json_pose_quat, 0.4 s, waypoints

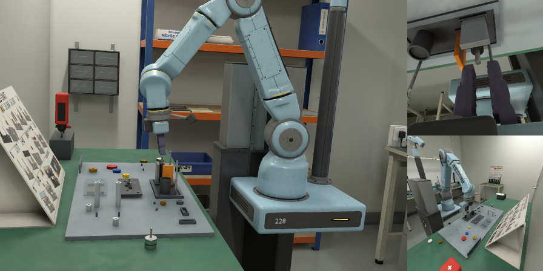R 32 -360 113, 0 14 -99, -100 0 0, 13. Base. Camera 1244 -527 383, -96 23 -18, 22 97 6
{"arm": {"position": [0.032, -0.360, 0.113], "rotation": [0.048, -0.707, 0.704, 0.049], "gripper": 0.013}, "base": [0.000, 0.000, 0.000]}

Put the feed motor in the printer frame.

{"arm": {"position": [0.083, -0.367, 0.159], "rotation": [0.039, -0.778, 0.626, 0.047], "gripper": 0.033}, "base": [0.000, 0.000, 0.001]}
